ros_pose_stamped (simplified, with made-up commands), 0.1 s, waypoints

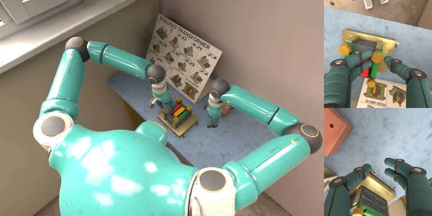R 402 -177 75, -1 0 -100, -94 -34 1, 25, tips 0 -22 145, 12 21 147, -12 20 146. L 369 34 114, 3 -10 -99, 30 95 -9, 22, tips 0 20 145, 12 -19 147, -12 -19 146. Base. Camera -96 -183 916, 48 24 -84, 37 -93 -6
right_pose: {position: {x: 0.4017, y: -0.1775, z: 0.0752}, orientation: {x: 0.819, y: -0.573, z: -0.003, w: 0.003}}
right_gripper: {position: 0.0251}
right_thumb: {thumb_x: 0.0000, thumb_y: -0.0217, thumb_z: 0.1454}
right_index: {index_x: 0.0115, index_y: 0.0205, index_z: 0.1468}
right_middle: {middle_x: -0.0115, middle_y: 0.0205, middle_z: 0.1463}
left_pose: {position: {x: 0.3689, y: 0.0338, z: 0.1143}, orientation: {x: 0.153, y: 0.987, z: -0.049, w: 0.022}}
left_gripper: {position: 0.0222}
left_thumb: {thumb_x: 0.0000, thumb_y: 0.0203, thumb_z: 0.1448}
left_index: {index_x: 0.0115, index_y: -0.0192, index_z: 0.1466}
left_middle: {middle_x: -0.0115, middle_y: -0.0188, middle_z: 0.1465}
base: {forward: 0.0000, left: 0.0000, turn_left: 0.000}

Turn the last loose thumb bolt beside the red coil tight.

right_pose: {position: {x: 0.4016, y: -0.1775, z: 0.0756}, orientation: {x: 0.819, y: -0.573, z: -0.005, w: 0.003}}
right_thumb: {thumb_x: 0.0000, thumb_y: -0.0216, thumb_z: 0.1453}
right_index: {index_x: 0.0115, index_y: 0.0202, index_z: 0.1467}
right_middle: {middle_x: -0.0115, middle_y: 0.0211, middle_z: 0.1464}
left_pose: {position: {x: 0.3686, y: 0.0343, z: 0.1133}, orientation: {x: 0.105, y: 0.993, z: -0.050, w: 0.017}}
left_gripper: {position: 0.0152}
left_thumb: {thumb_x: 0.0000, thumb_y: 0.0181, thumb_z: 0.1461}
left_index: {index_x: 0.0115, index_y: -0.0149, index_z: 0.1469}
left_middle: {middle_x: -0.0115, middle_y: -0.0138, middle_z: 0.1465}
